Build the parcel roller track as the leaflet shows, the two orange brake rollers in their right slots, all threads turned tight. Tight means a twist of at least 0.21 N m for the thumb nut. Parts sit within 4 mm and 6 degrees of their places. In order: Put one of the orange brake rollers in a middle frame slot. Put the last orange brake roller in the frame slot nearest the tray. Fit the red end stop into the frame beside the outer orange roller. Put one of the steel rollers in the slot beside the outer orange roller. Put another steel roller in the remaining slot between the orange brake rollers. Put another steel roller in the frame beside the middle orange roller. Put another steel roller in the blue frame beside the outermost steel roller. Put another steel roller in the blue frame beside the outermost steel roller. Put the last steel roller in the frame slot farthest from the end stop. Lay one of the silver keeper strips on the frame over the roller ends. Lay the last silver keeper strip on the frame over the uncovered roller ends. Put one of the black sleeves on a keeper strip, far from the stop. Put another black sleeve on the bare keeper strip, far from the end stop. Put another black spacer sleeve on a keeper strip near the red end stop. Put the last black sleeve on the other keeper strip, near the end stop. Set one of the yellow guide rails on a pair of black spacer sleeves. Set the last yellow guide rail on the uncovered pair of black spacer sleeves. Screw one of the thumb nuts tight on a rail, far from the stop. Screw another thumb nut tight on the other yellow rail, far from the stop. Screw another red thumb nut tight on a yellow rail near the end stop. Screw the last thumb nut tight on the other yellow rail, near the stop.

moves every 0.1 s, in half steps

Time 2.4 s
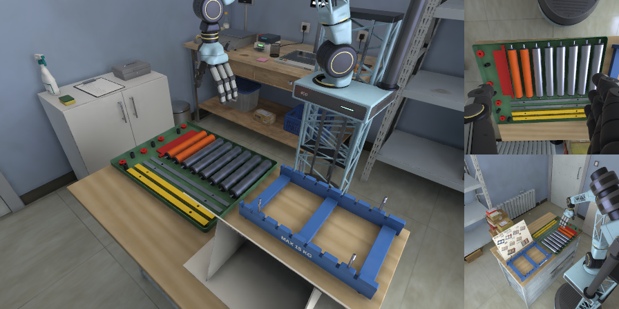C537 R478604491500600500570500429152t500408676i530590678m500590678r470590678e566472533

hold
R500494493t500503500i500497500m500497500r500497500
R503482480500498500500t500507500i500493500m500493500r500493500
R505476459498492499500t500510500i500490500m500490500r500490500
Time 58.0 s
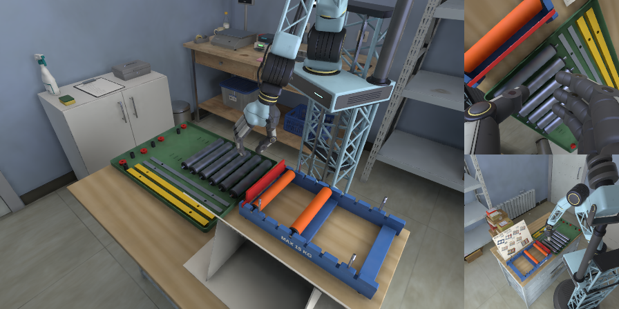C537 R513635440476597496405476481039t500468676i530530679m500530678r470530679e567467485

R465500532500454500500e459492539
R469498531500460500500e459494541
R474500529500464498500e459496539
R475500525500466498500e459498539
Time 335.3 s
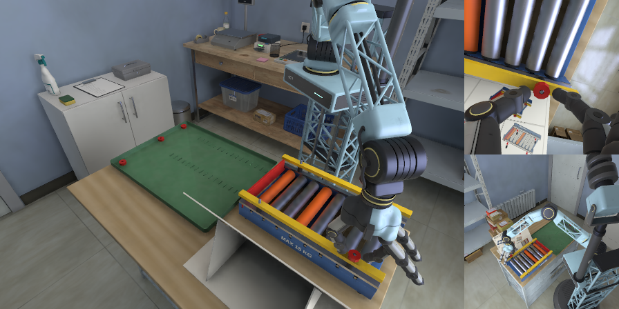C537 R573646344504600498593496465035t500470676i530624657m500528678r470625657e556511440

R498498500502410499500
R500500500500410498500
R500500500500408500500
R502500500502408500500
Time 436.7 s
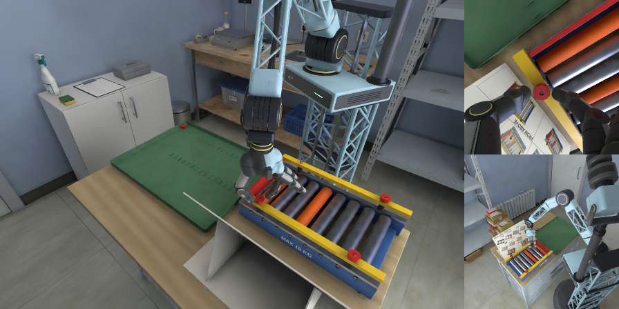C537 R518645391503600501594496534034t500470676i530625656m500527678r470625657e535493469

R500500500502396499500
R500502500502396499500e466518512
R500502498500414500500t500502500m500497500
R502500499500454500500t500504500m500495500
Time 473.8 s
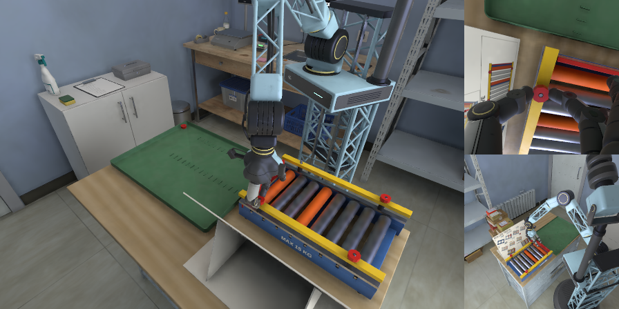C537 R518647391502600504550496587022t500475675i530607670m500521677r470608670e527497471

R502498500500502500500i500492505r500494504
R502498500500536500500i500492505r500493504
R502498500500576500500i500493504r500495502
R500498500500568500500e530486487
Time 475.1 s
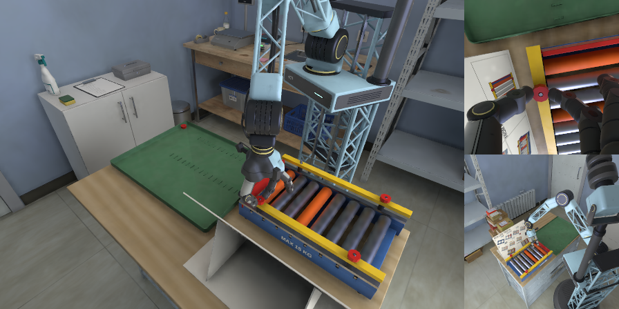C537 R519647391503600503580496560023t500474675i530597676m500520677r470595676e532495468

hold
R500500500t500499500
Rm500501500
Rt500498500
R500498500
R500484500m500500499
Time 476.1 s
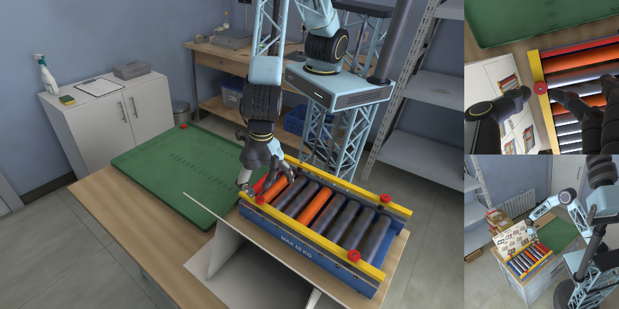C537 R517636394503600503583496555034t500469675i530602673m500526677r470602673e535488474

R447476596500546500500t500487500m500514500r500516490
R436494616500556498500i500513490m500510500r500513490
R434500622500558498500t500495500i500509493r500511491
R436500622500558498500r500508493e500470558
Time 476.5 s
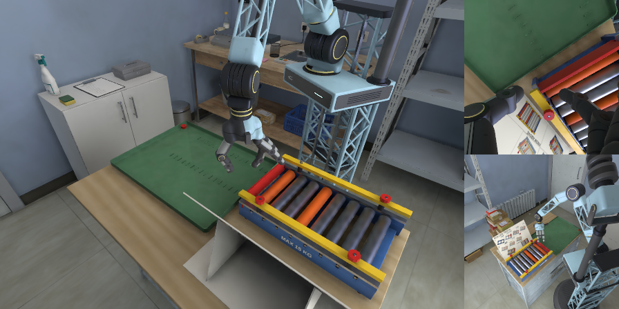C537 R506633413504600501597496524057t500458675i530619661m500539678r470618662e534480488

R435498620500558500500i500503497
R435498620500558500500
R435500620502558500500i500501499
R435500620502558499500
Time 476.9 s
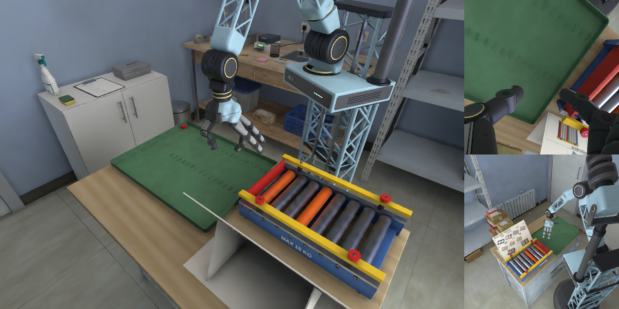C537 R490633443504600498597496475059t500458675i530624657m500540678r470624657e534475500

R437500620500558498500
R435500620500558500500
R437500620502558500500e493492537
R437500618502558500500e492496533
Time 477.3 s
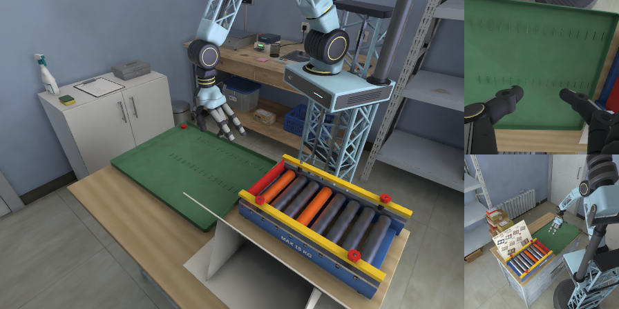C537 R476633469504600497576495435059t500458675i530625657m500540678r470624657e531472511

R435500618500558500500e487498536
R434500622500558500500
R437500620502556500500
R437500618502556500500
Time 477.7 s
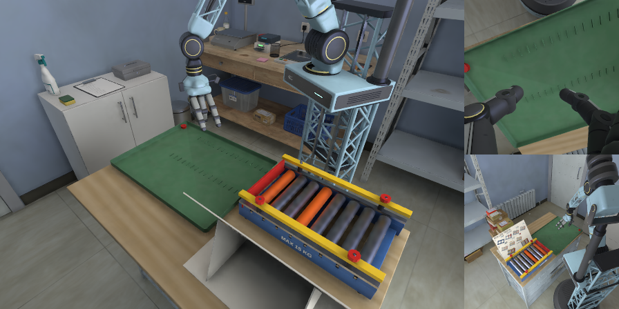C537 R463633491503600495546494411059t500458675i530624657m500540678r470624657e527473519

R435500618502558500500
R435500620500558500500
R435500618500558502500
R439502619501558502500e469520523
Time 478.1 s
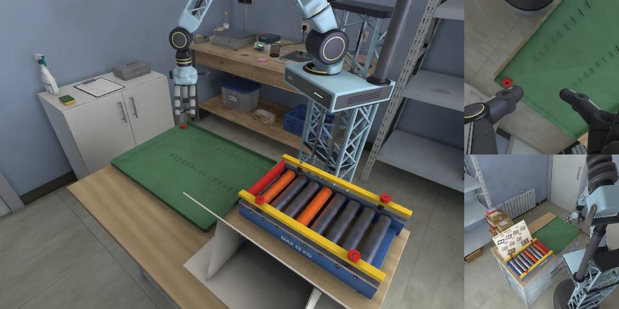C537 R447633520500600494498494400059t500458675i530624657m500540678r470624657e521476528

R440506617502556500500e465524518
R447530594502546500500
R462564569502534500500
R478584538501518502500
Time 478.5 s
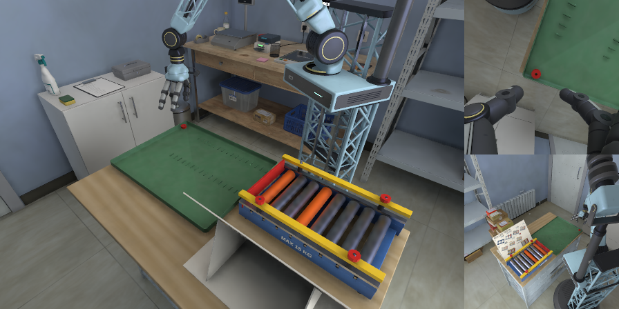C537 R437638540499600495466495406059t500458675i530624657m500540678r470624657e511483532

R493586513500506502500
R501574502
R503558497
R500534498
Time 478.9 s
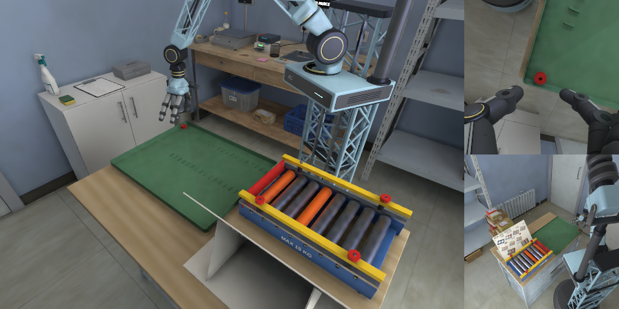C537 R435655543499600495460495408059t500458675i530624657m500540678r470624657e502493535

R500512498
hold
hold
hold
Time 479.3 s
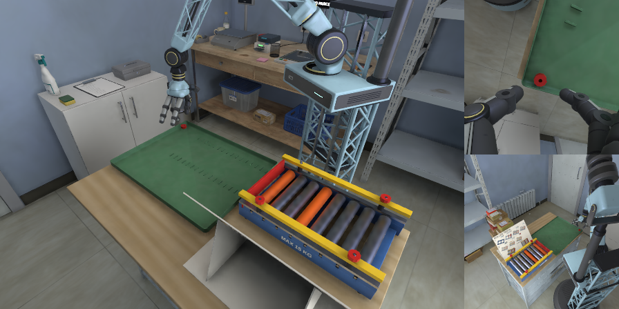C537 R435658543498600495461494408059t500458675i530624657m500540678r470624657e501494535

hold
hold
R500502498
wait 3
R494512490502506499500
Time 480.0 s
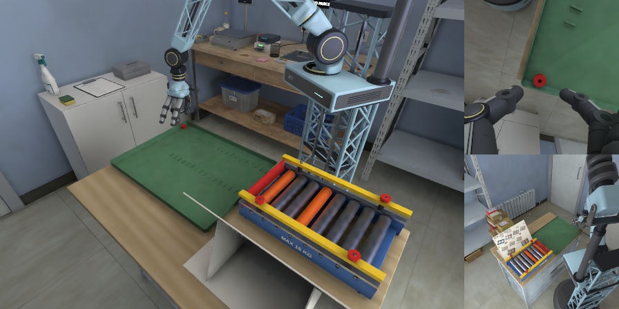C537 R435658543498600495461494408059t500458675i530624657m500540678r470624657e501494535

R487528478505514497500
R481538468507516498500
R483540471507516498500
R488534483504510499500e482534458
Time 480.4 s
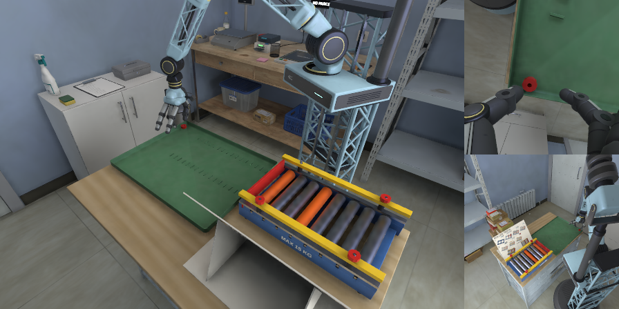C537 R432666537500600499451499413059t500458675i530624657m500540678r470624657e496501526

R494530490502504500500e487524476
R489516485e492516483
R484504473e496510483
R482500466
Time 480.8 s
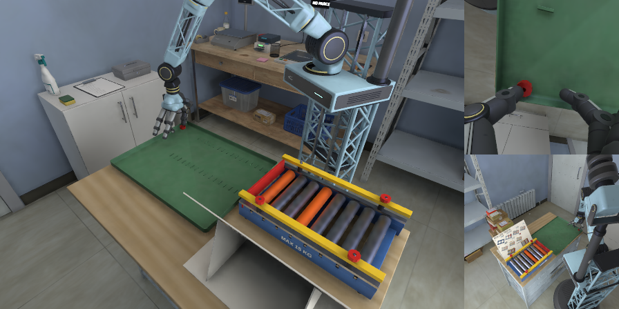C537 R429670534500600500449500414060t500458675i530624657m500540678r470624657e494505521

R483500469
R491496485t500500501
R505490505t500501500m500499500
R519474532495500503500t500505500m500495500
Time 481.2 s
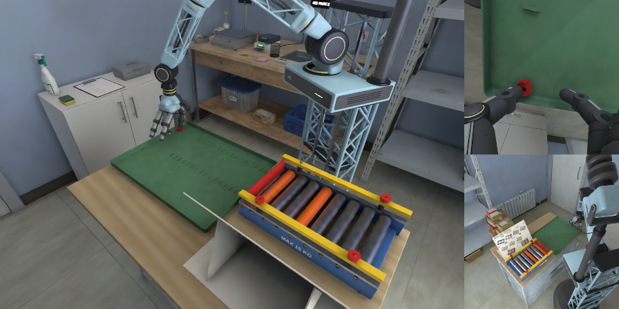C537 R427669530500600500449500414060t500457676i530624657m500540678r470624657e494505519

R528462546490500506500t500505500m500492500
R520472534t500505500m500495500
R507490512t500505500m500495500
Rt500505500m500496500
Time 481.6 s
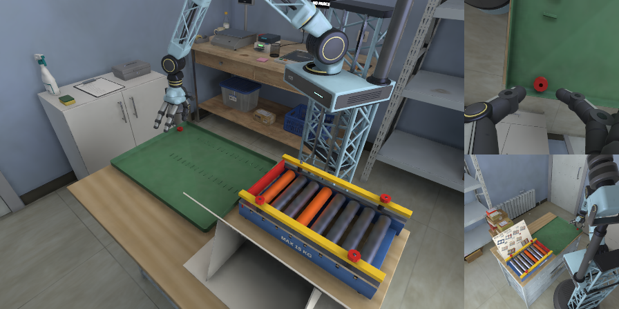C537 R432663537497600496449495414049t500462676i530624657m500534678r470624657e498499528

Rt500501500m500500501
Rt500506499i500498502m500492498r500498502
Rt500501500i500501500m500499500r500501500
R500508498t500503500i500500501m500495499r500500501
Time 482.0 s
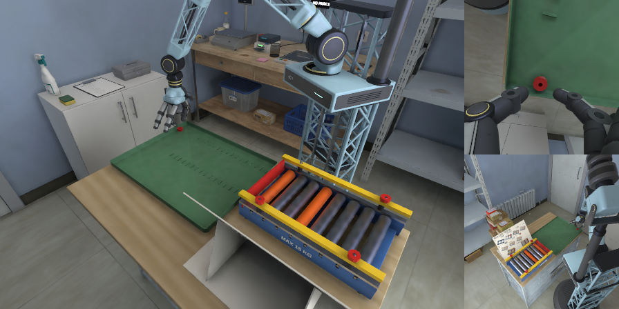C537 R431664537497600496449495414038t500467675i530624657m500528677r470624657e497499528

R501520502t500500501i500500499m500502501r500501499
R501528502
R500528500i500501499r500501499
R500524500
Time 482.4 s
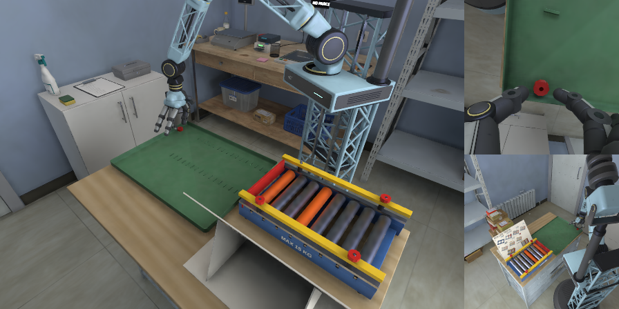C537 R431668537497600496449495414039t500467676i530624657m500530678r470625657e495502529

R500522500
R500518500
hold
R500500500
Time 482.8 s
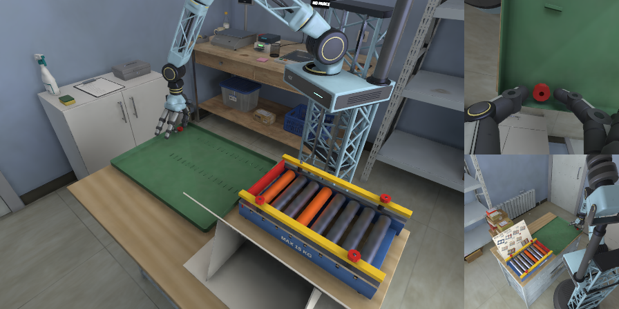C537 R431672537498600496449495414040t500467676i530625657m500530678r470625657e493505529

hold
Rt500505500m500497500
Rt500506500m500495500
Rt500506500
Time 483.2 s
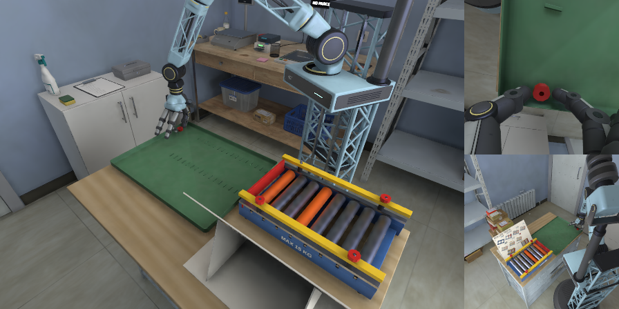C537 R431672537497600496449495414034t500470676i530625657m500528678r470625657e493505529

Rt500506500m500495500
Rt500506500m500495500
Rt500506500m500495500
Rt500502500m500499500
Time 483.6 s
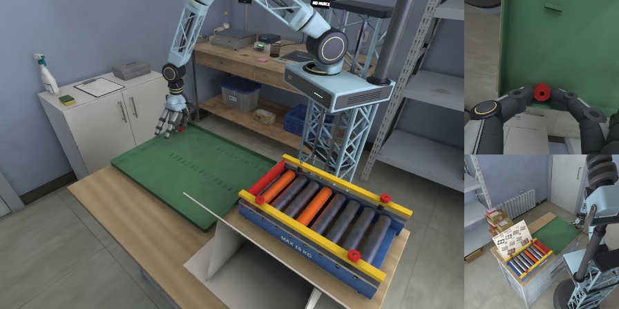C537 R431672537497600496449495414025t500476677i530625657m500524679r470625657e493505529

Rt500511496i500497503m500484494r500496503
Rt500521491i500493506m500468485r500493506
Rt500528487i500493506m500458478r500493506
Rt500527487i500492506m500460479r500492506
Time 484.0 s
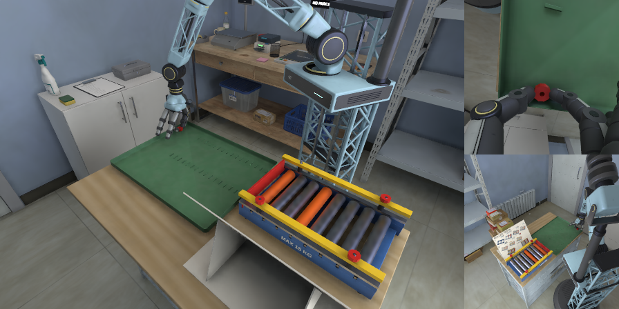C537 R431672537497600496449495414021t500478676i530618662m500522677r470618662e493505529

Rt500527487i500492506m500459478r500492506
Ri500492506r500492506
Ri500492505r500492505
Ri500492505r500492505
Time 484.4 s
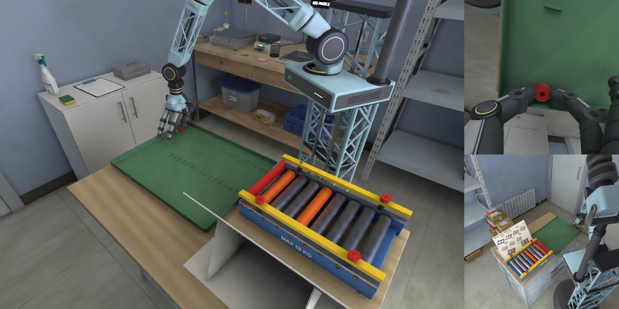C537 R431672537497600496449495414021t500478675i530608669m500522677r470608669e493505529

R500490500i500492505r500492505
R500470500i500492505r500492505
R502442500i500493504r500493504
R502420500
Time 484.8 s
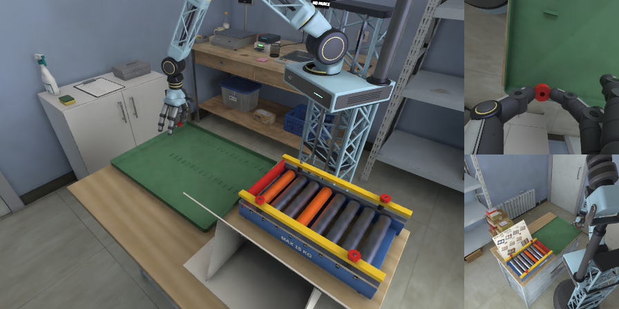C537 R431663537497600496449495414021t500478675i530600675m500522677r470599675e496500529

R500400498e552438488
R503384497500498500500e563432487
R521386483500484500500e570428491
R551402461500462498500i500498500r500499500e576430494
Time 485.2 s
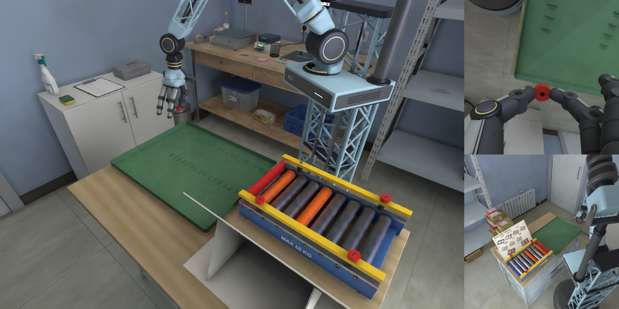C537 R433642535496600495453494412021t500478675i530599675m500522677r470598675e510485527

R574434442500444498500e573438498
R590472428500432498500i500498501r500498500e560454499
R598494424500426498500i500498501r500497501e550464498
R600500422500424498500
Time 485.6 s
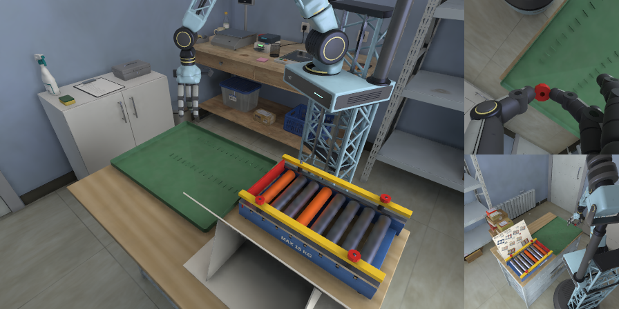C537 R454634519499600495507495400021t500478675i530596676m500522677r470595676e524474527

R600500422500426498500
R600500424500426498500
R600500424499426498500
R598500422499426498500
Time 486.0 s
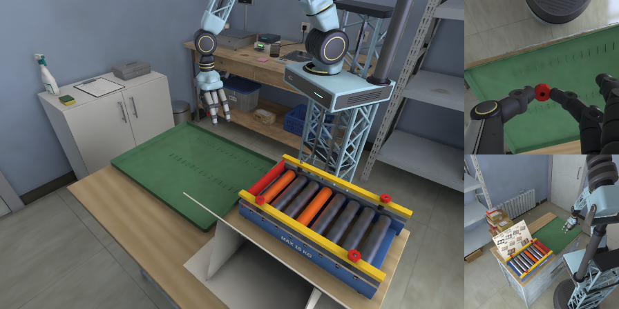C537 R476634502502600496559495420021t500478675i530595676m500522677r470595676e533468526

R600500422500426498500
R598500422500426498500
R600500424499426498500e533488477
R600500424499426498500e531490475
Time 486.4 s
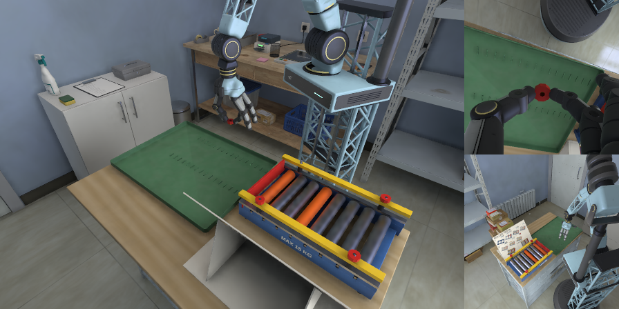C537 R498634486504600498593495465021t500478675i530595676m500522677r470595676e541465521

R600500422499426498500
R598500424500426498500
R598500424500426498500
R598498422498426500500
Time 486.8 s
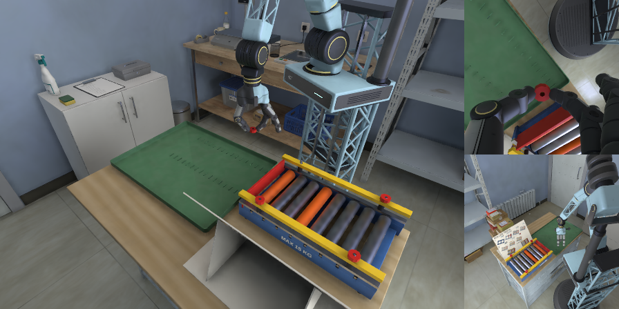C537 R520634469505600502598495521021t500478675i530595676m500522677r470595676e547463515

R600500422498428500500
R600500424499428498500
R598500424499426498500
R596500423499428498500e516508454
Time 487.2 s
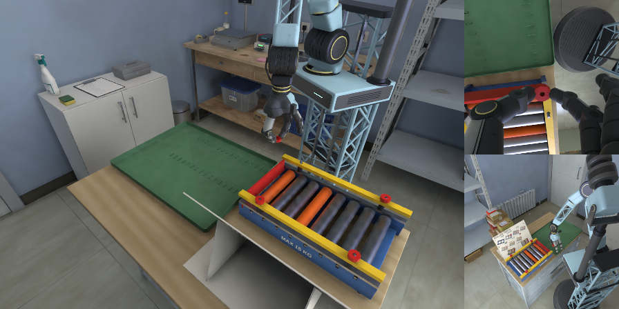C537 R539634454503600504576495564021t500478675i530595676m500522677r470595676e551464507

R592504430500434498500e512510452
R581510440500442498500e502516451
R556520456499456498500
R534530473498474500500
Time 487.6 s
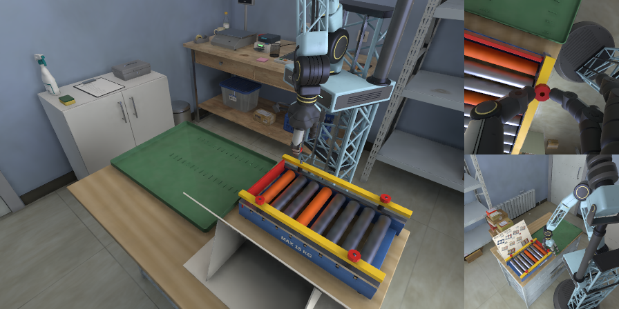C537 R557637441502600505540494592021t500478675i530595676m500522677r470595676e552467496

R517528488498488500500
hold
hold
R500498502
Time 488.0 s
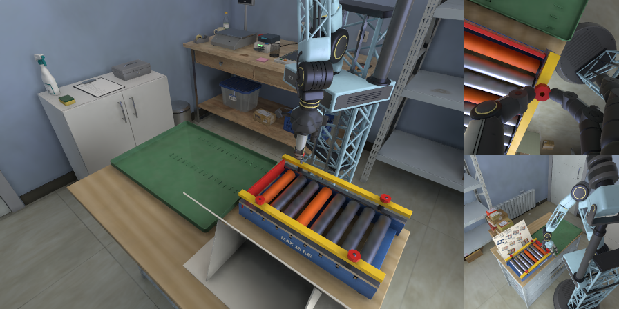C537 R558640440502600505537495593021t500478675i530595676m500522677r470595676e552469492

hold
R500504498
R503508497501500496500
R505510497
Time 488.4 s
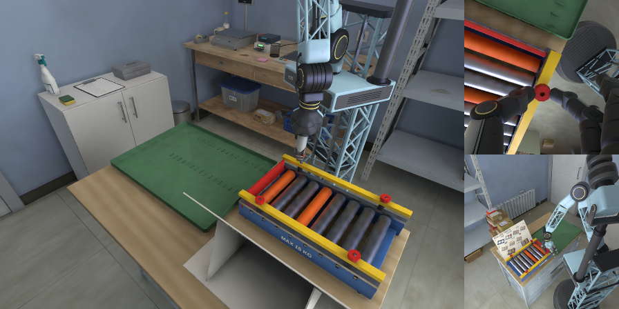C537 R558640439503600505537494593021t500478675i530595676m500522677r470595676e550470491

R507512498
R508514500498500500500
R509512498
R504510499
